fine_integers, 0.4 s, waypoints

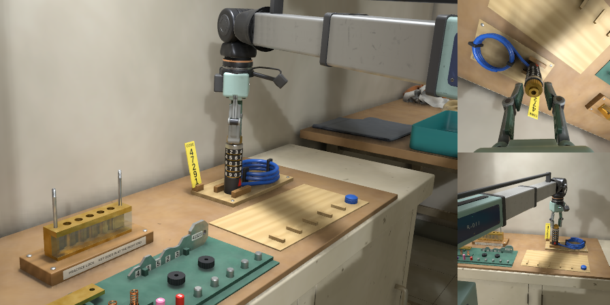R 830 -328 143, 0 0 -100, -54 84 0, 40. Base. Camera 159 579 412, 58 -77 -27, -79 -61 4
82951,-32760,14299,8848,-30124,1,3957,0,0,0

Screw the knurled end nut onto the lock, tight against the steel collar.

82948,-32775,14310,22246,-22160,20,3959,51,2,0
